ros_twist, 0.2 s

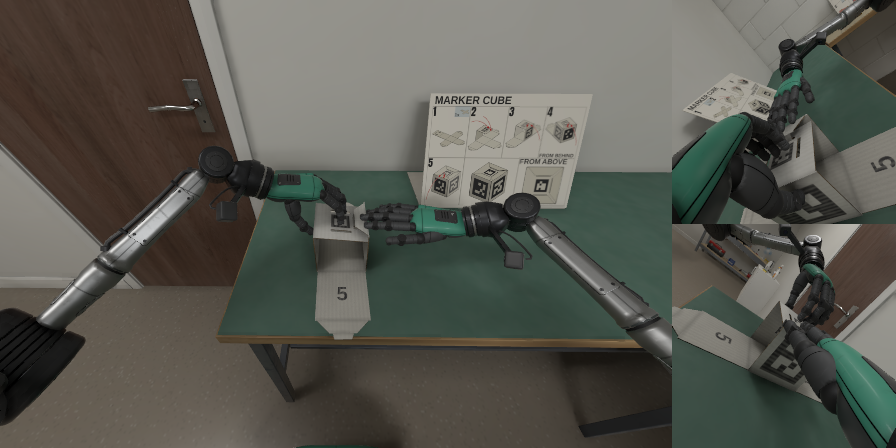R 507 -139 851, 10 44 -89, 19 87 45, 33, tips 55 104 75, 27 147 93, 4 156 98, -18 145 97, -40 123 85. L 524 24 913, 6 -38 -92, -15 91 -38, 51, tips 15 -14 125, 21 -79 125, 4 -79 125, -13 -80 122, -27 -82 109. Base. Head 0 34. Camera 162 0 1258, 72 0 -69, 0 -100 0

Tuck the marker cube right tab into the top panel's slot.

right_twist: {linear: {x: 0.000, y: 0.000, z: 0.000}, angular: {x: 0.00, y: 0.00, z: 0.00}}
right_gripper: {position: 0.018}
right_thumb: {thumb_x: 0.000, thumb_y: 0.000, thumb_z: 0.000}
right_index: {index_x: 0.000, index_y: 0.000, index_z: 0.000}
right_middle: {middle_x: -0.003, middle_y: -0.006, middle_z: 0.006}
right_ring: {ring_x: 0.000, ring_y: 0.000, ring_z: 0.000}
right_little: {little_x: 0.000, little_y: 0.000, little_z: 0.000}
left_twist: {linear: {x: 0.000, y: 0.000, z: 0.000}, angular: {x: 0.00, y: 0.00, z: 0.00}}
left_gripper: {position: 0.048}
left_thumb: {thumb_x: 0.000, thumb_y: 0.000, thumb_z: 0.000}
left_index: {index_x: 0.000, index_y: 0.000, index_z: 0.000}
left_middle: {middle_x: 0.000, middle_y: 0.000, middle_z: 0.000}
left_ring: {ring_x: 0.000, ring_y: 0.000, ring_z: 0.000}
left_little: {little_x: 0.000, little_y: 0.000, little_z: 0.000}
cmd_vel: {linear: {x: 0.000, y: 0.000}, angular: {z: 0.00}}
head: {pan: 0.00, tilt: 0.00}
